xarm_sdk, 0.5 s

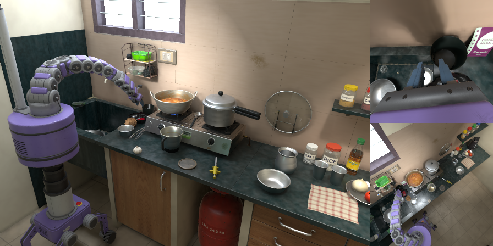R 791 -73 110, 61 9 -79, 16 -99 1, 37. Base. Camera -847 -1424 933, 79 45 -43, 50 -86 2
arm.set_servo_cartesian([791.4, -72.8, 110.1, 179.5, -37.8, 9.6])
arm.set_gripper_position(338)
base.move(0.0, 0.0, 0.0)

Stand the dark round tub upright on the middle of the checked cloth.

arm.set_servo_cartesian([824.5, -75.8, 94.2, 179.5, -37.8, 9.7])
arm.set_gripper_position(284)
base.move(0.0, -0.1, 0.0)
